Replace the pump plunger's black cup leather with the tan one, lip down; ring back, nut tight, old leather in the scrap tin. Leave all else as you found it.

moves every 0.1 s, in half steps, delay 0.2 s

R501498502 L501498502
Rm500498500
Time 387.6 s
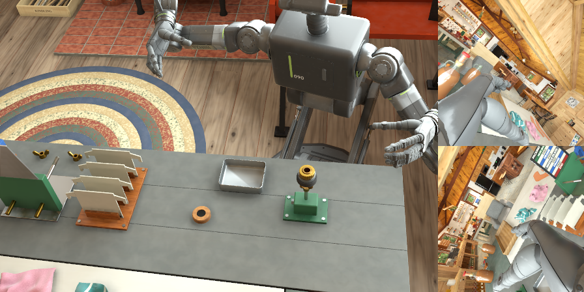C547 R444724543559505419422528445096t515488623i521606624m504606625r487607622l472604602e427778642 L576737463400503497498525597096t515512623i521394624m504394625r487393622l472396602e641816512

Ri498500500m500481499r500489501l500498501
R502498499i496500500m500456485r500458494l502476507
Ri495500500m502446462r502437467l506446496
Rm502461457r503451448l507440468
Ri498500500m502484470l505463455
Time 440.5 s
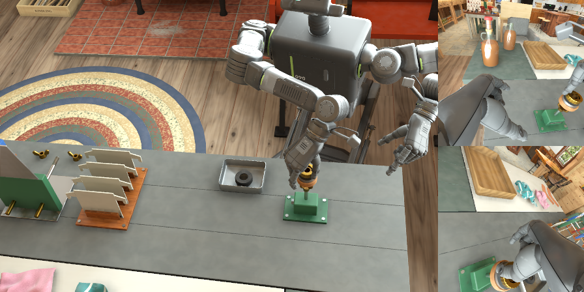C547 R526780467500600500419500441031t522515624i515577625m506545563r490543556l478541551e490733539 L585771477433574499499500600062t514506625i515401626m506457574r490459566l478461559e680742549

R487500551500476500500t490495500i500502500m500498507r500497505l501498505
R519500551502476499500t490492500m500500506r500499506l501499503
R542502539500476500500t494489501m500500505
R555500518500476500500t499488501m500501504r500501503l500500502
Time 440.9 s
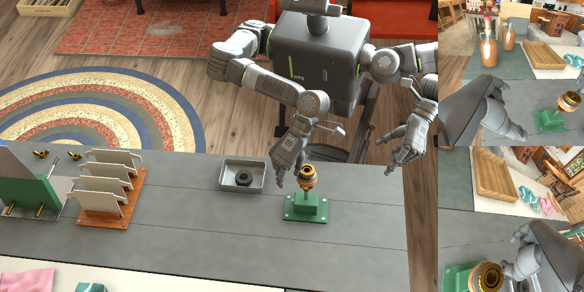C547 R522780474500600500429500429028t510519623i515580625m506543571r490540563l479539556e479731543 L584771477433574500499500600062t514506625i515401626m506457574r490459566l478461559e680742549

R557502496500476500500t503490501r500500502
R546500474500478500500t506495501r500500502l500500502
R530500459500478500500t508500501l500500502
R506498452499478498500t507504500
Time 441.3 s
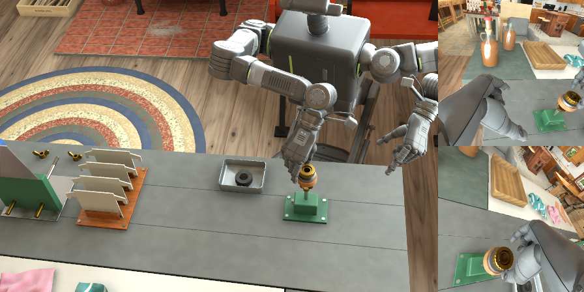C547 R533780473499600500441500420043t510504624i515580625m506544574r490541565l478539558e483731541 L585771477433574500499500600062t514506625i515401626m506457574r490459566l478461559e680742549

R482498453499480498500t505507500
R461500469499480498500t502509500
R449500487500480500500t498511500
R450500515500478500500t494510500
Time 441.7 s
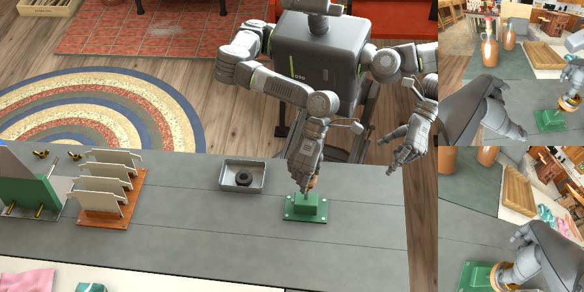C547 R531780464500600500452500412039t526508624i515580625m506544574r490541566l478539559e483734540 L585771477433574500499500600062t514506625i515401626m506457574r490459566l478461559e680742549

R462500540498478501500t490506500
R489502557500476500500t488498500
R520502557500476500500t488490501
R546502541500476500500t492486501
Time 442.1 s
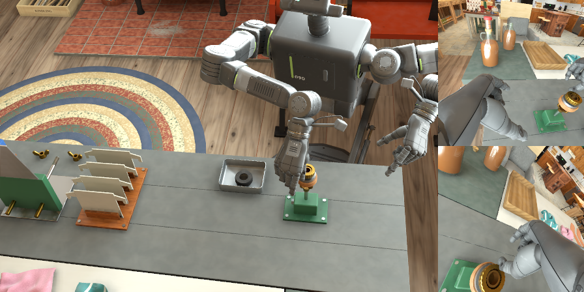C547 R524780470500600500464500407021t515526623i515580625m506544574r490541566l478539559e472734544 L584771477433574500499500600062t514506625i515401626m506457574r490459566l478461559e680742549

R559500521500476500500t497485501
R559500495500478500500t504488501
R548500475500480500500t509495501
R529500460500480500500t511502501
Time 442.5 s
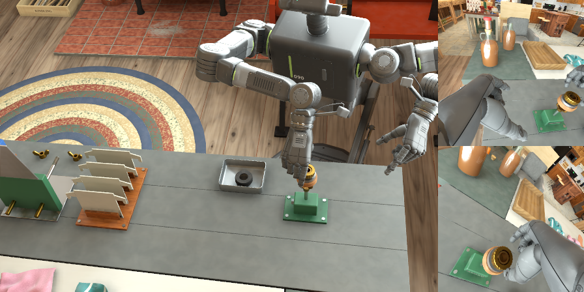C547 R534780473500600500478500402044t505504623i515580625m506544574r490541566l478539559e473734544 L585771477433574500499500600062t514506625i515401626m506457574r490459566l478461559e680742549

R508500451499480498500t510508501
R479500455499480498500t505511501
R459500470497478499500t500513500
R449500498498478501500t497512500
